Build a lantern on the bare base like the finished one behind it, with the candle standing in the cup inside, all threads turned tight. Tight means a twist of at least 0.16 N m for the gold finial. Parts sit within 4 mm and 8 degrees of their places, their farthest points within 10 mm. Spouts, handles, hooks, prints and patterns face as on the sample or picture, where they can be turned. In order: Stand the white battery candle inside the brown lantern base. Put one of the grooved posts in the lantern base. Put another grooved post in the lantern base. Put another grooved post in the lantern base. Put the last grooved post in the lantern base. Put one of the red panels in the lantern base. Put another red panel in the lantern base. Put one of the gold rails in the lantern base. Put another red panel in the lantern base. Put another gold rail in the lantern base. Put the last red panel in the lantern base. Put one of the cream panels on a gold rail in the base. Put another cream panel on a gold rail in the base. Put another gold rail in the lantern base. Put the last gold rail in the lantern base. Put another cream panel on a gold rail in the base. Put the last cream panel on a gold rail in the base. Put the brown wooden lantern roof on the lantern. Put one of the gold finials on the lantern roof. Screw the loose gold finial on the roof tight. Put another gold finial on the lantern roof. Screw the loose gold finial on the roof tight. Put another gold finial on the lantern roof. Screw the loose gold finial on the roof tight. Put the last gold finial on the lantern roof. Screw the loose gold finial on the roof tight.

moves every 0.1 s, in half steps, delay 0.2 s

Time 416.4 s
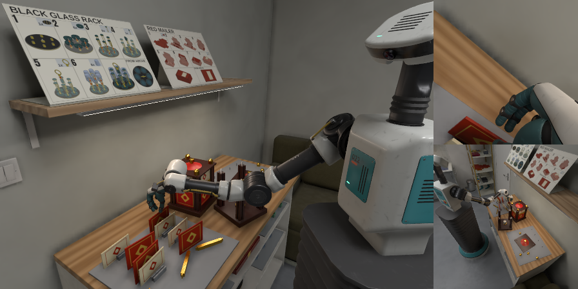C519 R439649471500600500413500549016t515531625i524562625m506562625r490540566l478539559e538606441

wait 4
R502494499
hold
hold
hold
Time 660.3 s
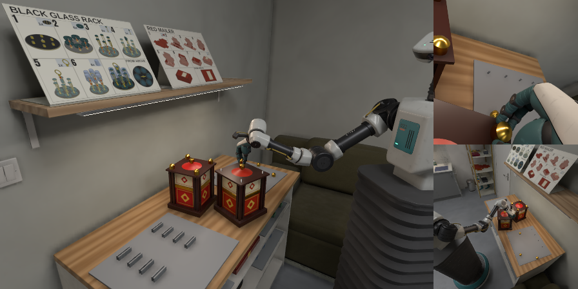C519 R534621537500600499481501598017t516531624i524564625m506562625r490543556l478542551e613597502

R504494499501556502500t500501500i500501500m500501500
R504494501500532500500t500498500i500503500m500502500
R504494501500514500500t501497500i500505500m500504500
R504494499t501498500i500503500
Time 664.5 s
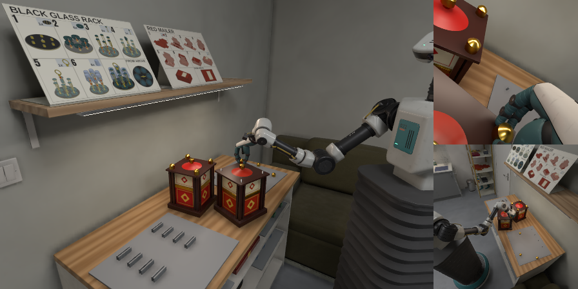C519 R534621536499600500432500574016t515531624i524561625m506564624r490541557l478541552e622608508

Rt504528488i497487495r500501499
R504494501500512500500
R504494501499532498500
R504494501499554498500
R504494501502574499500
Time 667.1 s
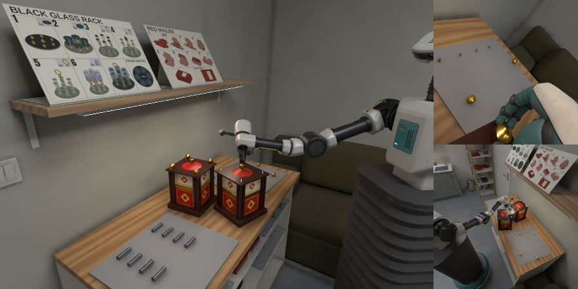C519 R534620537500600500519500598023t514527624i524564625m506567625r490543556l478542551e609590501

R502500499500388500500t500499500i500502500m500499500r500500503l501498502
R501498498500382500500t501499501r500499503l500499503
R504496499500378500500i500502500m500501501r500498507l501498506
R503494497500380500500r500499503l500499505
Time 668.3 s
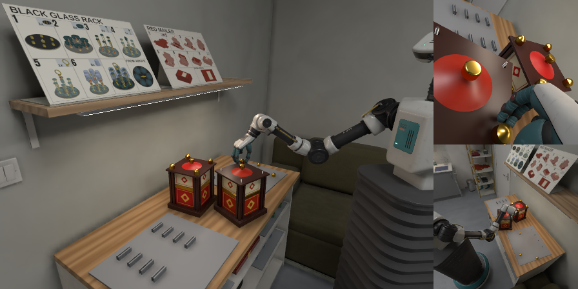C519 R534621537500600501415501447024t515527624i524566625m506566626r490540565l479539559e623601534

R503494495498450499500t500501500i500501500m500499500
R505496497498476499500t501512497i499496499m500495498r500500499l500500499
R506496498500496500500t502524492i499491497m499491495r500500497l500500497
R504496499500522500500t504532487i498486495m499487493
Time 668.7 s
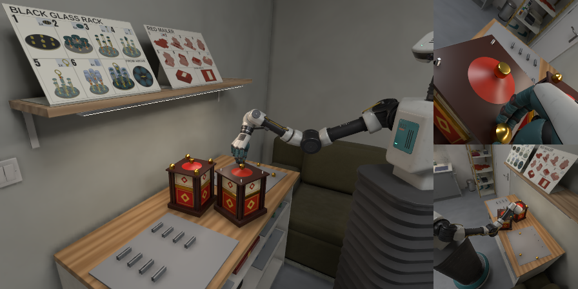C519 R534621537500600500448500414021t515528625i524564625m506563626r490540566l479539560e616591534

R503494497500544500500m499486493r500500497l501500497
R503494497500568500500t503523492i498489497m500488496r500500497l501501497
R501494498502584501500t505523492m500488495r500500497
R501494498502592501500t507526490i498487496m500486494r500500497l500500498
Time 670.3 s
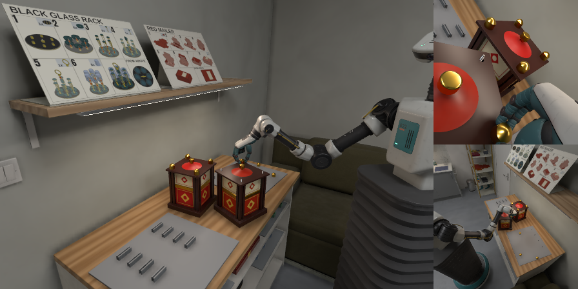C519 R534621537500600500400500501016t511531624i523562625m506562625r490542556l478542551e627609525

R503494497500496500500t500499500i500501500m500501500
R503496497500488500500t500497500i500503500m500503500
R503496497500478500500t500495500i500504500m500505500
R501496498500460500500t503494500i500506500m500505500r500500503l500499501
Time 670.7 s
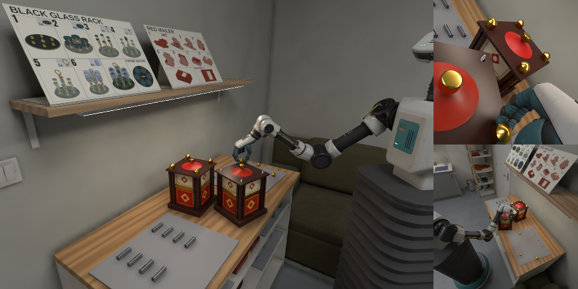C519 R534621537500600500400500499019t510529624i524564625m506564626r490542556l478542551e627609526

R502496499500442500500t503496500i500503500r500499504l501498505
R502498499500424500500t503499500r500499507l500499504
R502498499500414500500t502506500i500496500m500494499r500499508l501498507
R501494498500416500500t502505500i500491500
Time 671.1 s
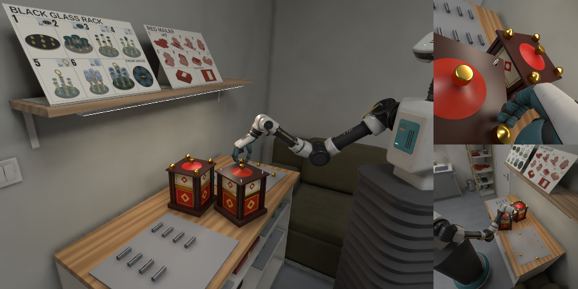C519 R534621537500600500405500468030t513524624i524569625m506569626r490541559l479540554e626605533

R503494497498424501500i500496501m500495500
R503494497499442502500t501499500i500496500m500496500
R503496497501462502500t500504499m500499499
Rt500515496i499493497m500495497r500500497l500501498
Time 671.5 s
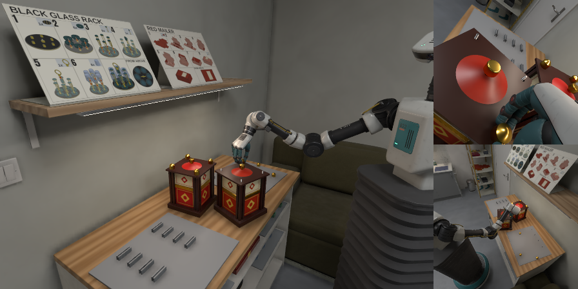C519 R534621537501600500436500423021t516527624i524563626m506564625r490540566l479539560e618594535

R504496499500498500500t501522493i498489496m500492496l501500497
R504494499500520500500r500500497l501500497
R503494497500540500500r500500497l501500497
R503494497500564500500m499492497r500500497
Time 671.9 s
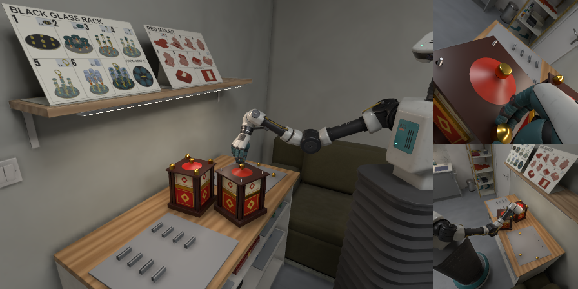C519 R534621537500600500444500417018t515529624i524562625m506562624r490540564l479539557e618594535

R501496498500580500500m499491497r500500497l500500498
R501496498500588500500t505521493i498490497m499489496r500500497l500500498
R500496500502588501500t507524492i498490497m499487495l500500498
R501494502502578501500t510527490i498490496m499485493r500501497l500501498
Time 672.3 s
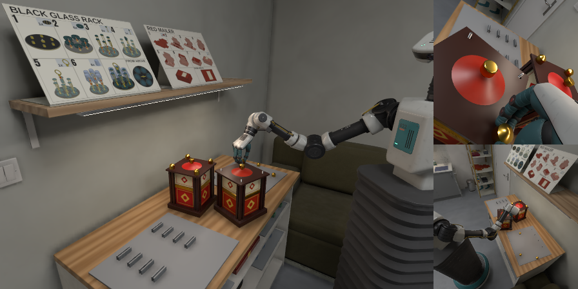C519 R534621536500600499414500449016t511530623i524560625m506564625r490540560l479539555e625604533

R501494502502564499500t512528490i498490496m499484493
R501494502500538500500t514527490l500501499
R501494502502518499500t515526490m500484493r499501499l500501499
Rt516524491i497492497m500485493
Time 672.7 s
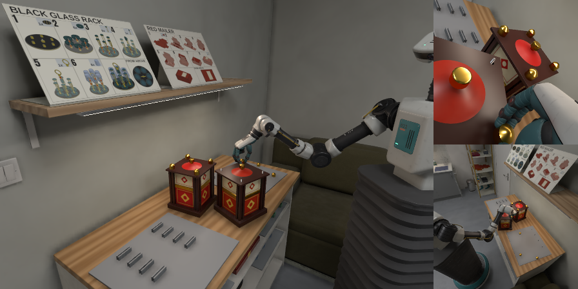C519 R534621536500600499400500495014t507532623i525558624m505564625r491541557l479540552e627609526

Rt516523492m500486494r500501499l500501499
Rt516522492r500501499
R501494504502498499500t509512497i498496498m500492497
R501494504500492500500t500502500i500499500m500499500r500500501
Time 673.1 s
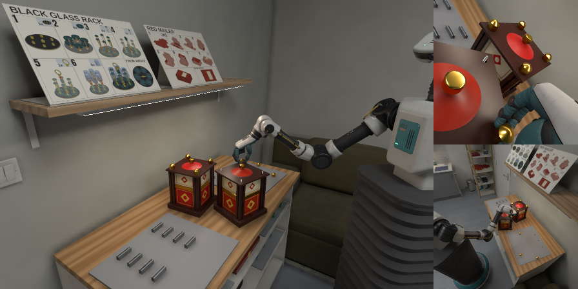C519 R534621536500600500400500499014t509532623i525558624m505564625r490542556l478541551e627610526

R501494504500488500500t499499500i500502500m500502500r500499501l500499501
R501494504502486499500t499497500i500504500m500504500
R502490501502488499500t501494500i500509500m500507500r500499502l500500501
R502484499t504494500i500509500m501504500l500500503
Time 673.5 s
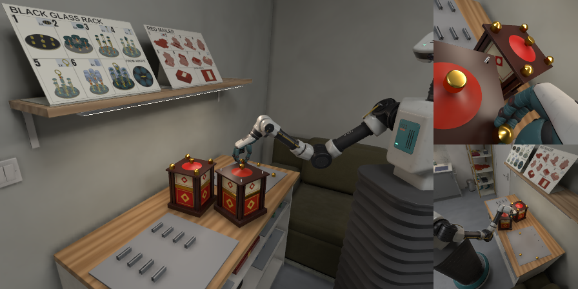C519 R534621536500600499400500493018t508529624i525560625m505565625r490541557l478541551e627609527

R503472497t505496500i499508500r500499506l501499503
R503456497t504499501i499503501l501498506
R501444498t503495501i499505501m500505500r500500503
R498436501r500500502l500500504
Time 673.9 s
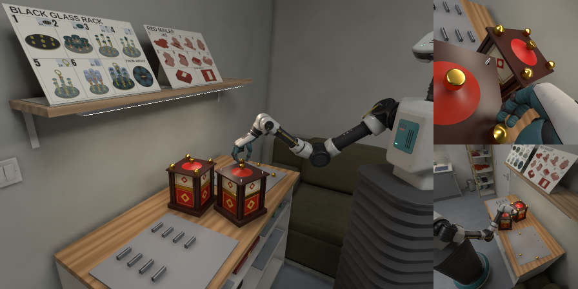C519 R534617537500600500401500489032t512523624i525571625m506570625r490540561l478540555e626607528

R499446502r500500502
R499462502r500500502
R501480502r500500502
R502490499
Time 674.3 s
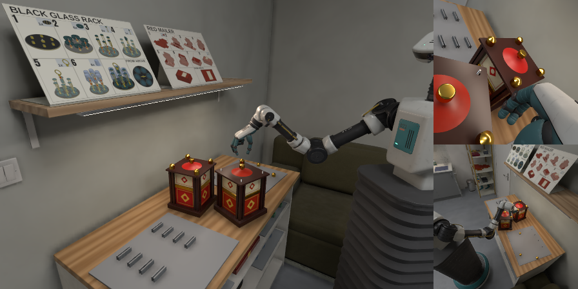C519 R533607537500600500401500489041t515519625i524575626m506575625r490540565l478539559e621602529

hold
R501496498500502500500
hold
hold
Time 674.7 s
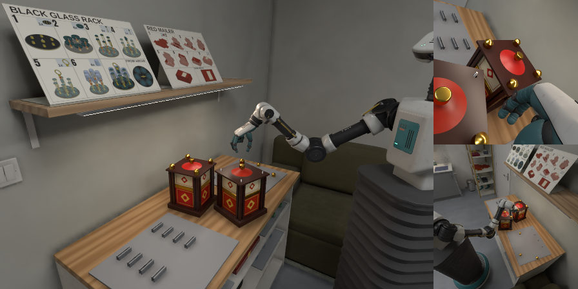C519 R533605538500600500401500489041t515519625i524575626m506575625r490540566l478539560e621602529

hold
B501495494
B502485482
B504474469
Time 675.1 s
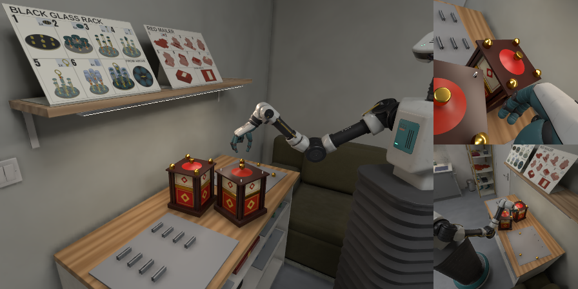C519 R533605539500600500400500490041t515519625i524575626m506575625r490540566l478539560e621602529

B506464457
B507455447
B507450441
B508447437
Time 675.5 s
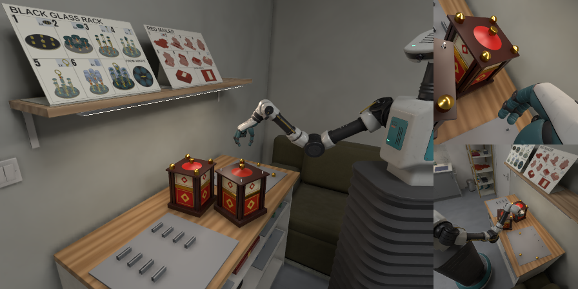C519 R541606571500600500400500503041t515519625i524575626m506575625r490540566l478539560e628601552

B508447437
B507450440
B506455446
B505462454
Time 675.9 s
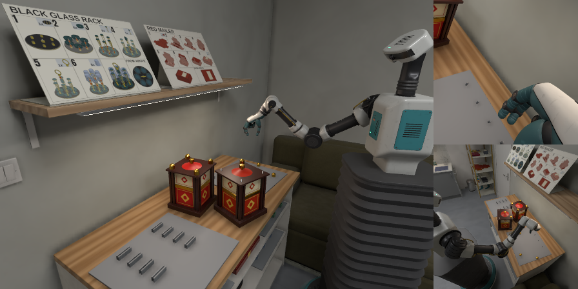C519 R561606620500600500402500521041t515519625i524575626m506575625r490540566l478539560e642602584

B504472466
B503483479
hold
hold
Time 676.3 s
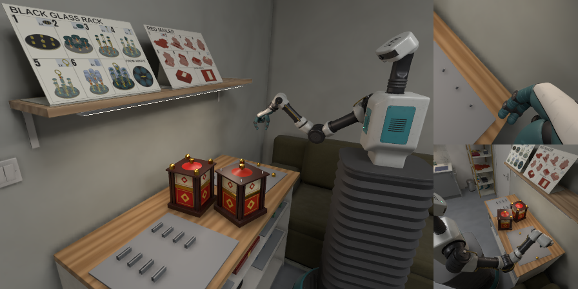C519 R577606646500600499405500532041t515519625i524575626m506575625r490540566l478539560e653602600

hold
hold
hold
hold
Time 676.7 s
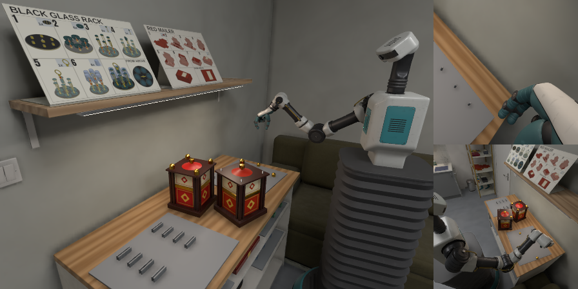C519 R576605644500600500405500531041t515519625i524575626m506575625r490540566l478539560e653602600

hold
hold
hold
R501506496
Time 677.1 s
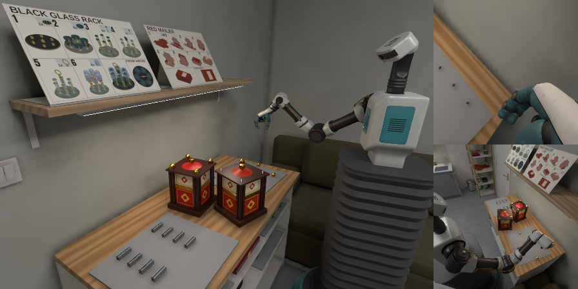C519 R577606646500600500405500532041t515519625i524575626m506575625r490540566l478539560e653602601

R502522499
R501550502
R501574502
R499596502
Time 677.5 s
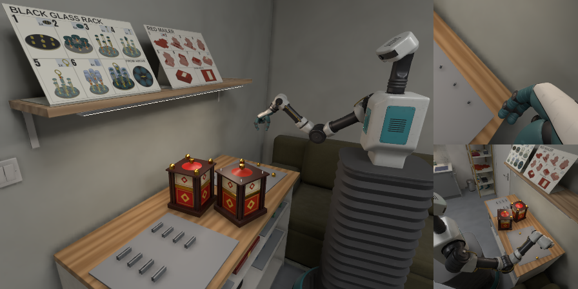C519 R577610646500600500405500532041t515519625i524575626m506575625r490540566l478539560e655604600

R499610502500502500500
R499616502
R499620502
R499618502
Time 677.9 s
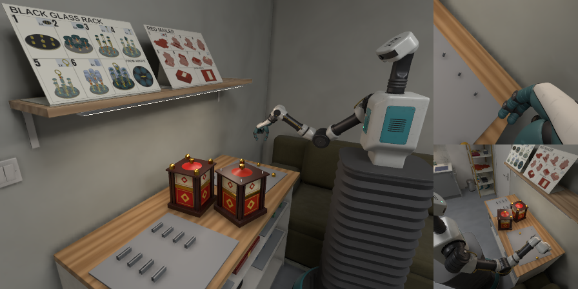C519 R576632647501600499405501532041t515519625i524575626m506575625r490540566l478539560e660610596

R499616502502502501500
R499604502
R498586501
R500562500
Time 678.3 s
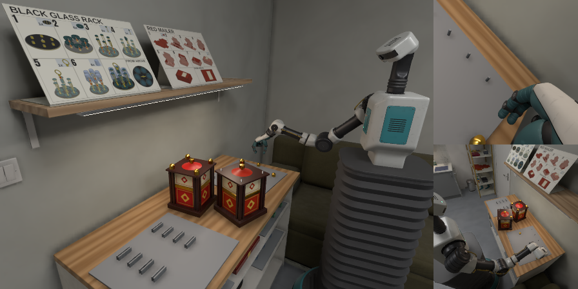C519 R575655648500600500406500533041t515519625i524575626m506575625r490540566l478539560e661614592

R502536499
R501516498
hold
hold
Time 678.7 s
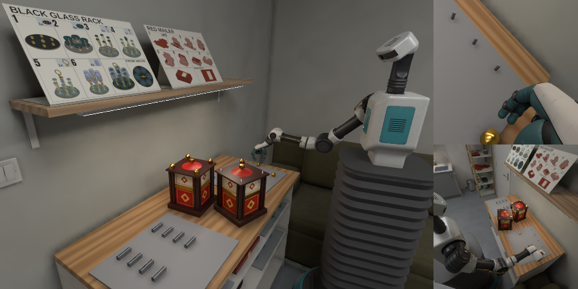C519 R575665648500600500406500533041t515519625i524575626m506575625r490540566l478539560e661614591

hold
hold
hold
R500494500
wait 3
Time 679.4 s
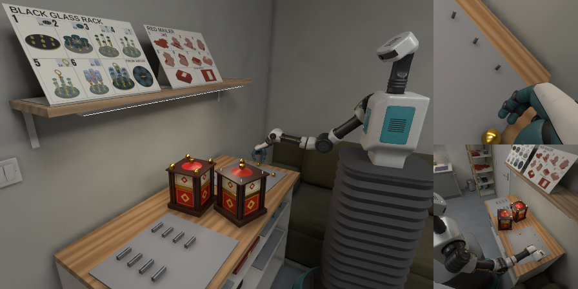C519 R575665648500600500406500533041t515519625i524575626m506575625r490540566l478539560e660614591

R503502497t500506500i500494500m500495500
R504512499
R504528499m500495500
R501536498t501507499i499496499m500497499r500500499
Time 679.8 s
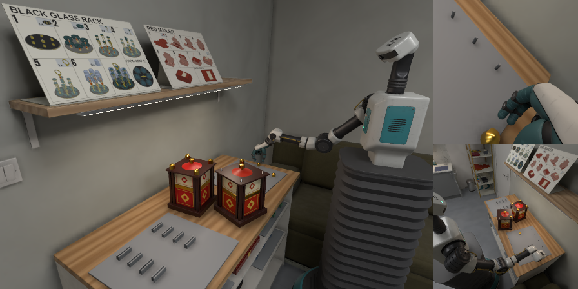C519 R575667648500600500406500533033t515523625i524570626m506571625r490540566l478539560e660614591

R501532498t500501500i500499500m500499500r500501500
R499520498t500503500i500496500m500495500
R499508498t500506498i500496499m500497499r500500499l500500499
R501502498t500502500i500497500m500497500r500499500l501500500
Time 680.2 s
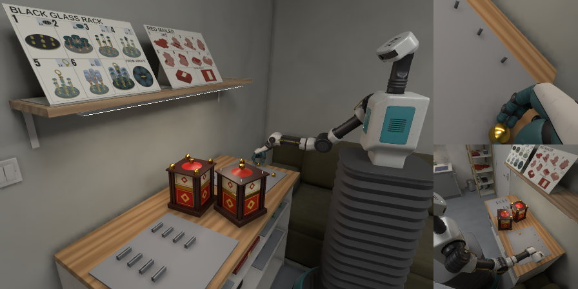C519 R575673649500600500406500533026t515527625i524567626m506568625r490541566l478539560e659613591

Rt501506498i499497499m500498499r500500499l500500499
R503500497t501511497i499493498m500495498r500500497l500500497
Rt502515496i499492498m500494498l500500497
R501498498t501513497r500500497
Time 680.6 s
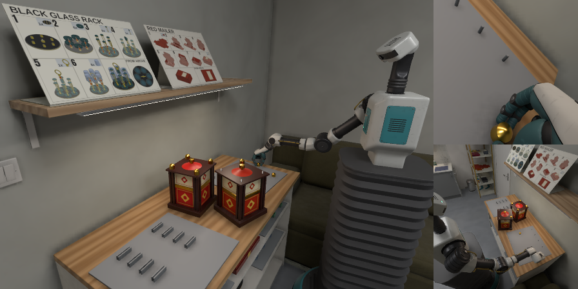C519 R575674649500600500406500533019t515531623i524565625m506565624r490540564l479539558e659613591

Rm500496499r500500497l501501498
Rt501510497i499494498l501501498
Rt501507498i499495499m500498499r500500497l501501498
R501492498t501504499i499497499m500499500l500500498
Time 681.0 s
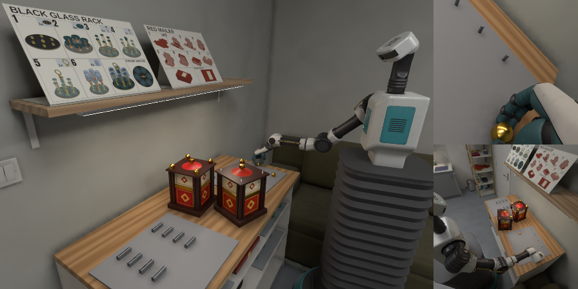C519 R575674649500600500406500533018t515531624i524564625m506564624r490540561l479540555e659613591

R501482498t501503499m500501500r499501498l500500498
R501462498500498500500t501502500i500498500
R501436496500494500500t500502500r499502500l500500501
R502412491500488500500i500497499r500501501
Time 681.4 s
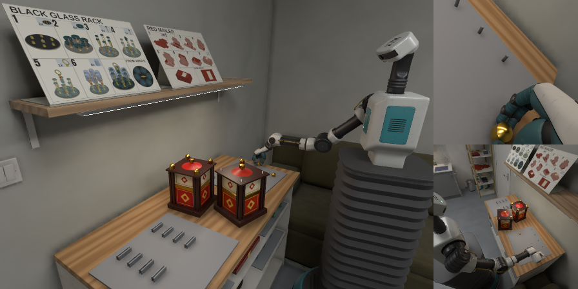C519 R575671649500600500406500533020t515530624i524565625m506565624r490541558l479541553e660614591

R500394485500480500500
R499384482500474500500t501504499m500499500r500500501
R499380480500470500500
R500380477500470500500t501505499i499497500m500498500
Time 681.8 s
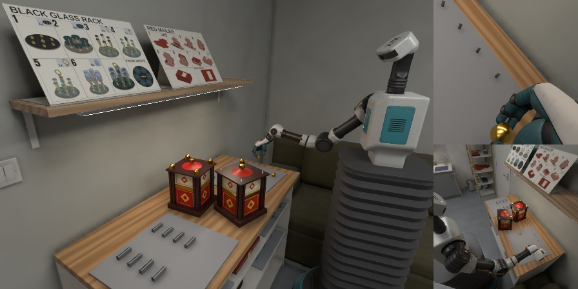C519 R575653647500600500402500521020t515529624i524565625m506565624r490542559l478541554e662613594

R501378479500470500500i499496500
R500380477498472501500i499496499
R498378478498472501500t501503499i500497499m500499500
R498386478498472501500t501502499
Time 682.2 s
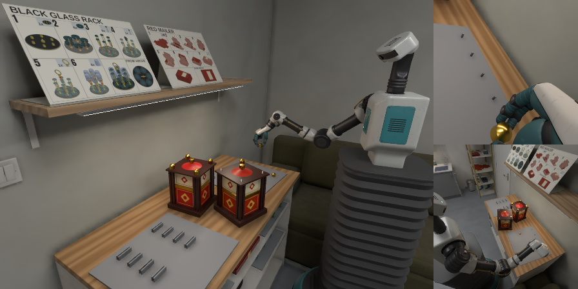C519 R575630643500600501400500502019t515530624i524564626m506564625r490541560l478540554e660608599

R501400479500476500500i500498500m501500500r500500501l501500501
R502424483500482500500t500502500m500501500r500500502l501499502
R500452485500488500500t500503500
R499476490500492500500i499497499m500499500
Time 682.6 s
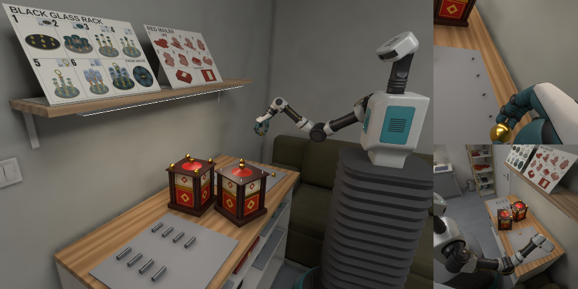C519 R575611639499600500401499485020t515529624i524565626m506565625r490541561l479540555e655600603

R500490494t500502500i499498499m500499500
Rr500499501
Rt501501500m500501500l500500501
Rr500500502
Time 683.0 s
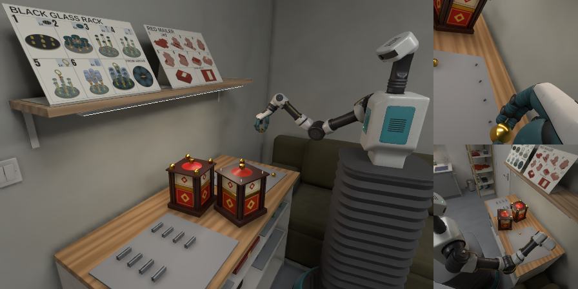C519 R575608638499600500402500482020t515529625i524564625m506565625r490541562l479540556e653599604

Ri500499500l500500501 B500501501
Rr500500501l500500501 B502505508
Rt500501500r500500501 B504513520
B507524535
